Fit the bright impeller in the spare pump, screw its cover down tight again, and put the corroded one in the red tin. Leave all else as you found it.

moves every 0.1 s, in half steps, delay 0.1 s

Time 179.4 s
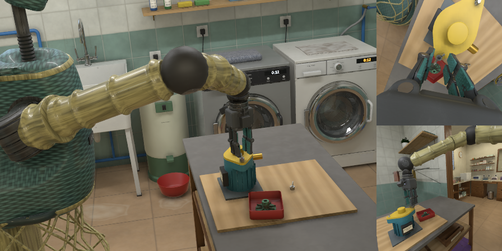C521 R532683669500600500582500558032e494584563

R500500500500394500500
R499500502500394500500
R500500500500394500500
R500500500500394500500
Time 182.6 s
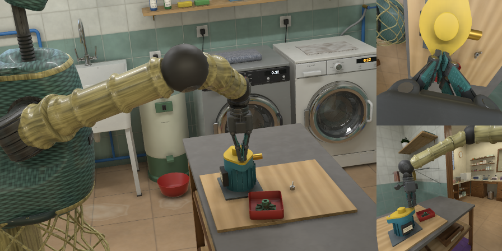C521 R532687668500600500598500481003e493579567

R499500504500606500500
R499500504500608500500
R499500502500606500500
R499500502500606500500
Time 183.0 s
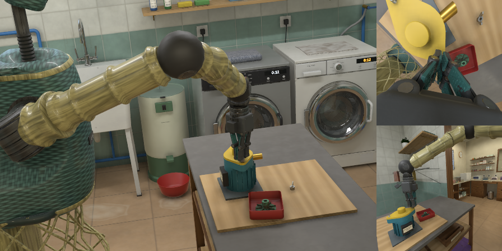C521 R532687668500600500556500417003e491571572

R499500502500608500500
R499500504498608499500
R499500504498610499500
R499500502498612499500
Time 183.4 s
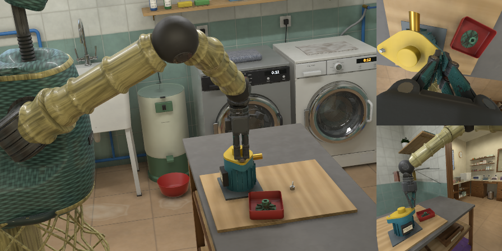C521 R532687668500600500478500402003e488563579

R499500502500612500500
R499502502500612500500
R499502502498612499500
R497502501498612499500e472450569
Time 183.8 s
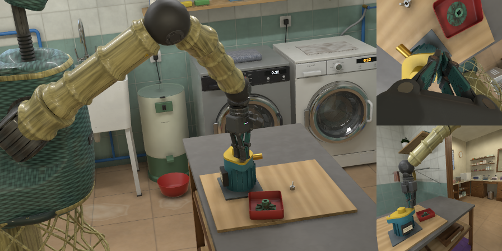C521 R532687668500600500413500451003e484553590

R497502503498608499500
R497502501498570499500
R497502501498526499500
hold
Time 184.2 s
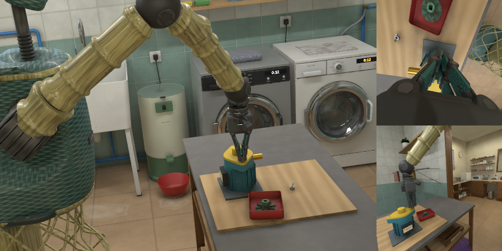C521 R532687668501600500400501501003e480547599

R497502501499500502500
hold
R497502501499498502526
R497500501
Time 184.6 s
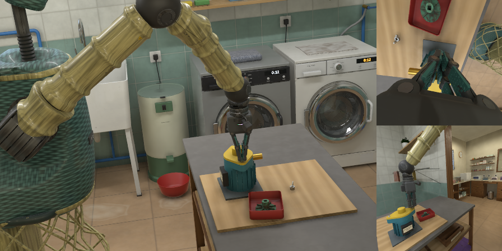C521 R532687668500600500400500502006e480547599

R499498502500496500500
R502492501500470500500
R500482500500438500500
R501480498500412500500
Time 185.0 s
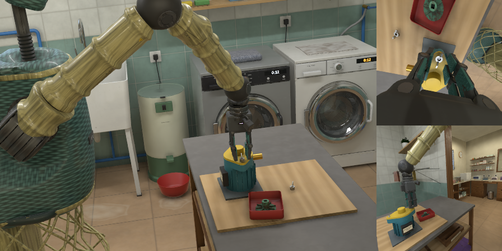C521 R532685669500600500402500479032e481549594

R501484498500400500500
R500492500500392500500e521540446
R499496502500390500500
R499500502500388500500
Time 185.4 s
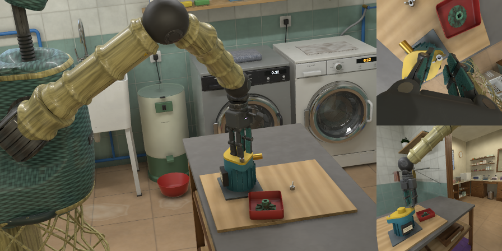C521 R531683669500600500445500416032e485557582

R500500500500388500500
R501500498500388500500
R500500500500390500500
R499500502500392500500
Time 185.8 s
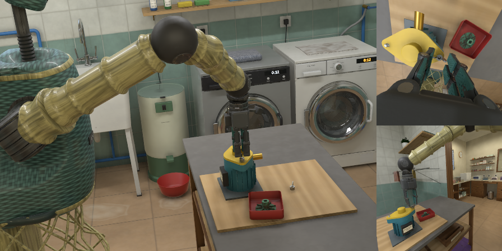C521 R532683668500600500526500403032e490567573

R499500502500394500500
R500500500500392500500
R500500500500394500500
R500500500500394500500
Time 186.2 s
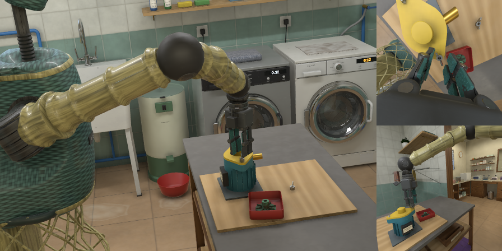C521 R532683669500600500587499451032e492576567

R500500500500394500500
R500500500500394500500
R500500500500394500500
R499500502500394500500
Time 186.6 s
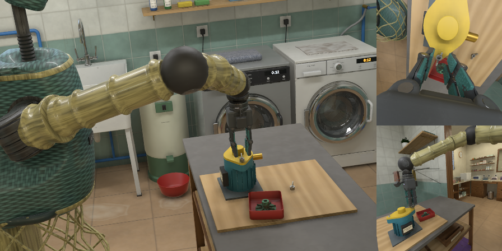C521 R532683669501600500596499528032e494583563

R497502501500394500500
R497500501500394500500
R500500500498394499500
R500498500500394500500
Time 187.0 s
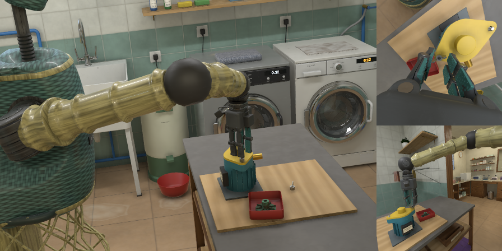C521 R532683669501600500547500588032e495589560

R500500500499394502500
R500500500500394500500
R500500500500394500500
R500502500500394500500
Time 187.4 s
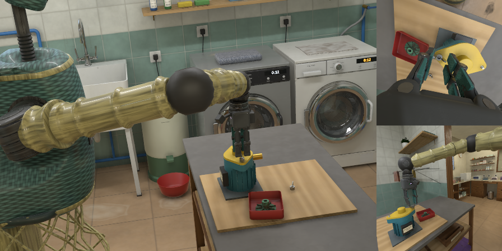C521 R531683668500600500470500595032e496594558

R499506502500396500500
R499512502500400500500
R499518502500420500500
R500522500501444498500
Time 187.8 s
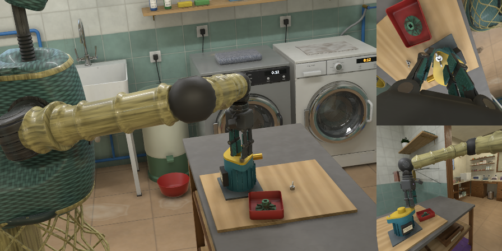C521 R532685669500600500415500553032e497599558

R500514500501472498500
hold
hold
hold
R500502500500504500468
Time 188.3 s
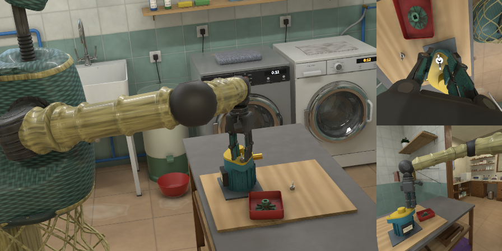C521 R532687669500600500409500542032e497601558

R500502500500514500500
R499500502500546500500
R499498502500580500500
R499500502500598500500
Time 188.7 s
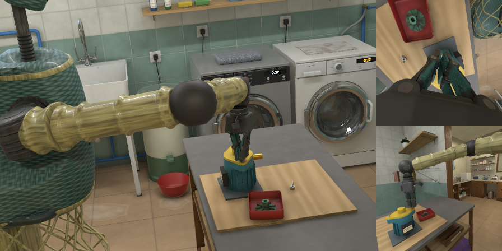C521 R531687668500600500422500562003e497599558

R499500502500604500500
R499500502500606500500e499486508
R499500502500606500500
R499500502500604500500
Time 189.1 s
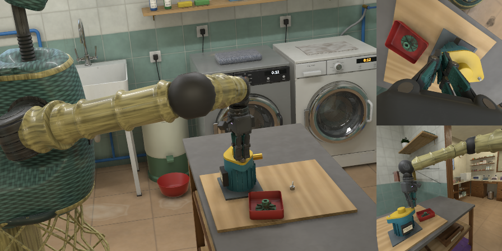C521 R531687669500600500488500599003e496595560

R499500502500604500500
R499500502500604500500
R499500502500604500500
R499500502500604500500
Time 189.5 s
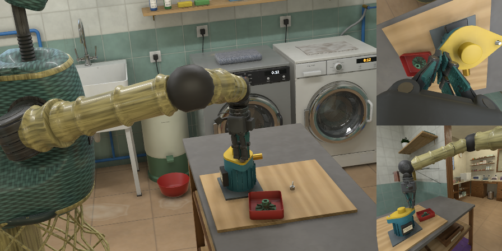C521 R532687669500600500561500579003e496590562

R499500502500606500500
R499500502500606500500
R499500502500606500500
R499500502500604500500
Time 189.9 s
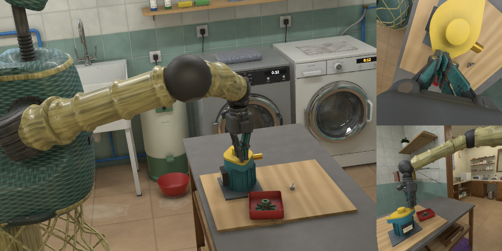C521 R532687669500600500599500513003e495584565

R499500502500604500500
R499500502500604500500
R499502502500604500500
R499502502500606500500
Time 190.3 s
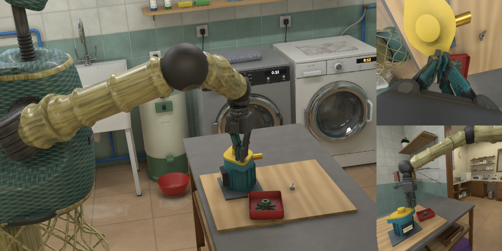C521 R532687669500600500580500440003e493578568

R499502502500608500500
R499502502500608500500
R499502502498608499500
R499502504498610499500
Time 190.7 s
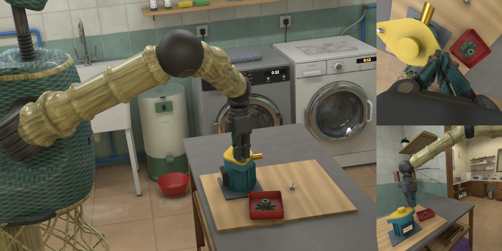C521 R532687668500600500512500401003e491570574

R499502504500610500500
R497502503500610500500
R497502503500610500500
R497502503498608499500
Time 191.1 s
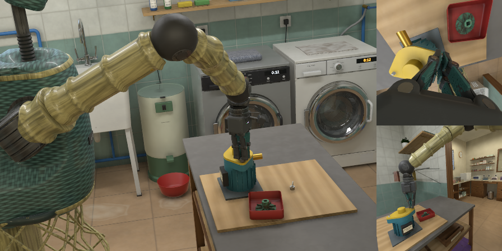C521 R532687668500600500435500424003e487560582

R499502504498608499500
R499502504500610500500
R499502504500610500500
R499502504498600499500
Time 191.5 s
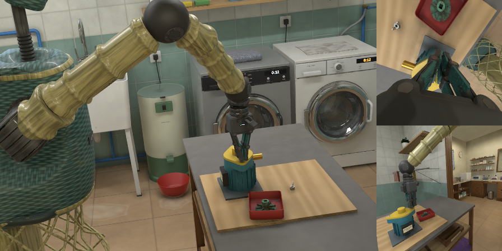C521 R532687668500600500400500495003e483551593

R499502504498574499500
R497504503499548502500e485480543
R497504503499538502500e476472564
R496504505497536501500e465464588
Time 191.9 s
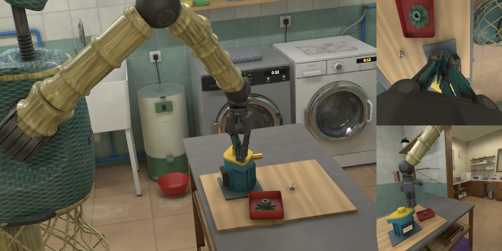C521 R532687668500600501410500544003e478545604

R496504505498536499500e460466596
R496504505497532501500e466474586
R497504503499518502500
hold
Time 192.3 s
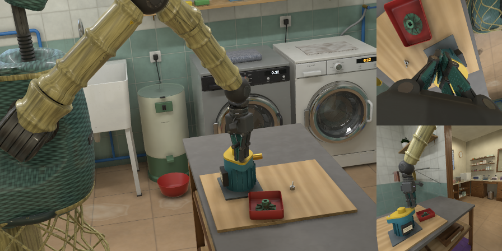C521 R532687668501600500423500564003e471539618

hold
R497502503499500502534
hold
R499500504
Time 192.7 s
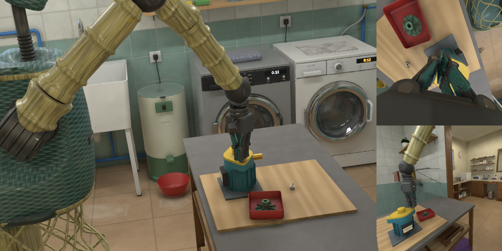C521 R531687669500600500423500564013e471539618

R502498501
R503482499501492498500
R508466501501480496500
R527464503501454490500e496490469
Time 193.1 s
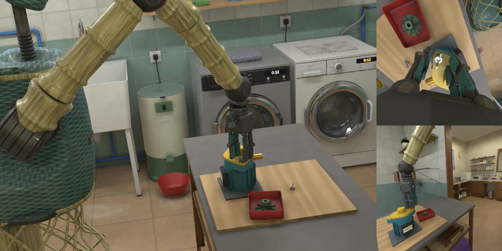C521 R532685669501600500421500561040e470538616

R545474505504432482500e506500460
R556486504503422473500e510506459
R556494504500420468500e508506465
R552496508497418465500e508506477
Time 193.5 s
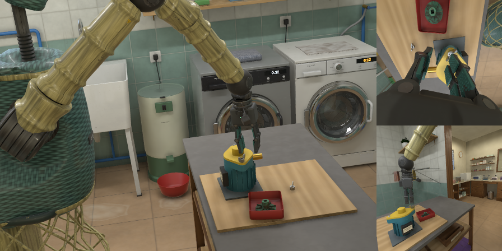C521 R542680669514599505402513516040e472538608

R552500508493418466500e509508486
R555504506485414469500
R557510505477408475500
R558514503471404479500
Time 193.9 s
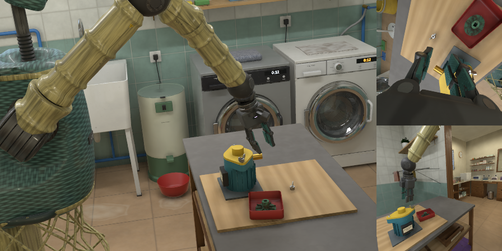C521 R553680671531594512418533454040e477543602

R554520504468404483500
R551526505465402484500e545566461
R547532506465402484500e543568468
R540536506466406488500e541572468
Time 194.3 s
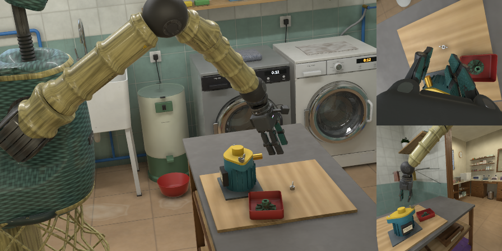C521 R565685672533593513475521405040e487558592

R535540502468412493500e540576471
R527540501472420503500
R519540500473428510500
R514540503474430514500
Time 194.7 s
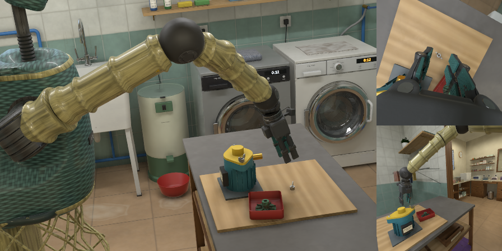C521 R572693672527596510537500407040e496576587

R510544501476428519500
R508546501479428523500
R504550499484430522500
R504546501487436519500
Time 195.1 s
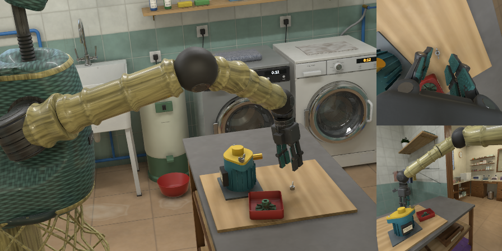C521 R574703672508600503580495440040e502594588

R501538503494448513500
R499526502498464506500
hold
hold
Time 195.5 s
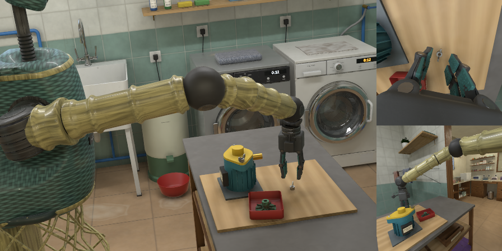C521 R575711672499600500595501470040e504603590

hold
R499500502
hold
R500502500500498500492
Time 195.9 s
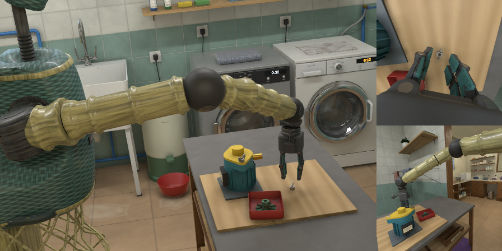C521 R575711672500600500595500470040e504603590

R500516500
R500536500501498498500
R500546500
R500544500
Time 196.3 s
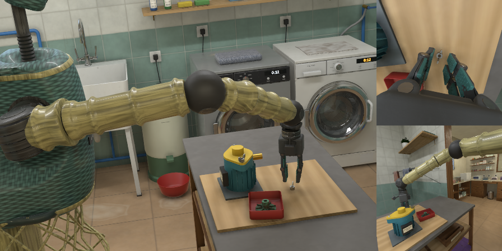C521 R575716672500600500596500471032e504607591

R500528500
hold
hold
hold
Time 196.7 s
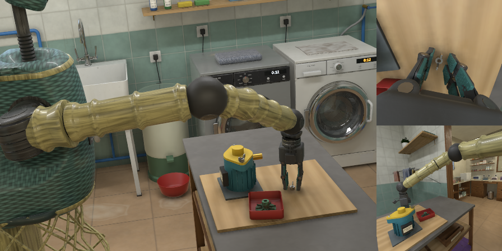C521 R575721672500600500596500471032e505609591

hold
R500500500500500500468
hold
hold
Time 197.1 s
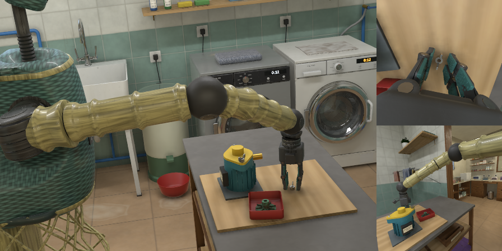C521 R575721672500600500596500471018e505609591

hold
hold
hold
R499494502498494499500e499492504
R499472502499480497500e496476499
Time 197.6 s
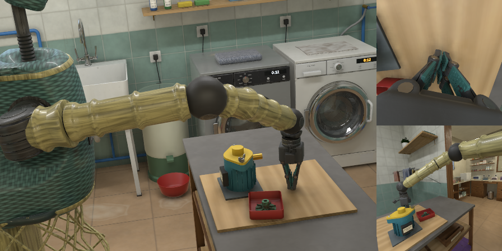C521 R575720672500600500596500472003e505608591

R499448504501464492500
R496434505505446480500
R491436507505434472500
R488440511503430467500
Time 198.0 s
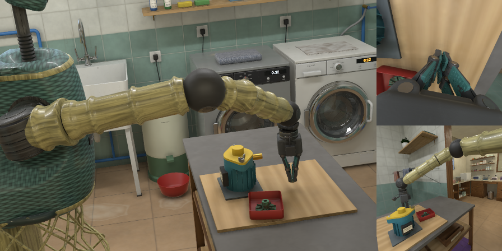C521 R574709673510599503599489503003e502598585

R486444516499428466500
R480444521493426466500
R470446526487420470500
R462448531478414478500
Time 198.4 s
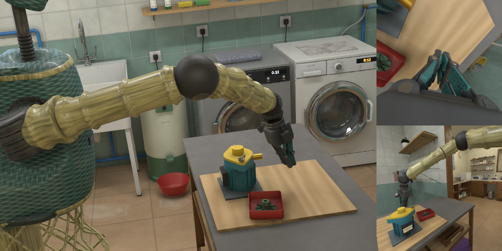C521 R570697677531594512577468555003e498586578

R458454536472408484500
R452462541469406487500
R447470543470406490500
R444476544469406491500
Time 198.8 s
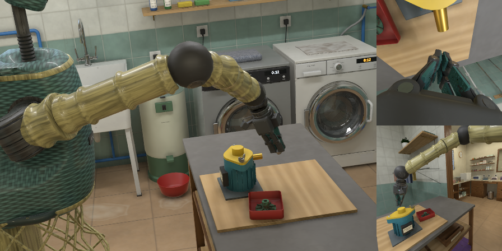C521 R561688685533593515519477596003e496580579

R445482542470410496500
R447486543471416505500
R450492540469420515500
R451494538471424522500
